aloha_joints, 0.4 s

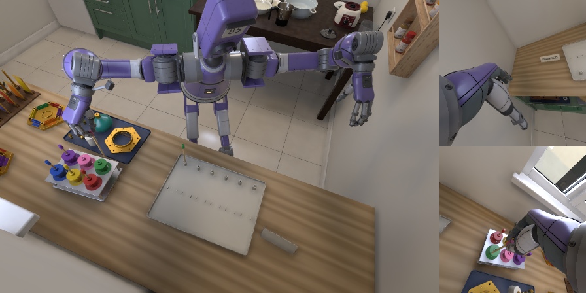R joints 145 102 -72 126 77 -105 53, 353 -461 288, 0 1 -100, 79 -62 0, 4, tips 15 35 125, 24 56 126, 7 52 126, -10 40 63. L joints 128 89 -49 105 92 -99 16, 413 440 353, 0 0 -100, -100 0 0, 96, tips 15 12 123, 21 -106 124, 4 -106 125, -13 -107 122. Torso joints 316. Base. Camera 904 -128 944, -55 13 -83, 15 99 5
[2.240, 1.555, -0.847, 1.829, 1.603, -1.724, 0.274, 1.00, 0.015, 0.012, 0.123, 0.021, -0.106, 0.124, 0.004, -0.106, 0.125, -0.013, -0.107, 0.122, 2.528, 1.784, -1.249, 2.204, 1.343, -1.826, 0.929, 0.04, 0.015, 0.035, 0.125, 0.024, 0.056, 0.126, 0.007, 0.052, 0.126, -0.010, 0.040, 0.063, 0.316, 0.000, 0.000, 0.000]

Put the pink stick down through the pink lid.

[2.243, 1.551, -0.844, 1.826, 1.603, -1.730, 0.274, 1.00, 0.015, 0.012, 0.123, 0.021, -0.106, 0.124, 0.004, -0.106, 0.125, -0.013, -0.107, 0.122, 2.479, 1.778, -1.236, 2.100, 1.199, -1.918, 1.057, 0.00, 0.015, 0.039, 0.124, 0.023, 0.054, 0.125, 0.006, 0.051, 0.125, -0.010, 0.040, 0.063, 0.314, 0.000, 0.000, 0.000]
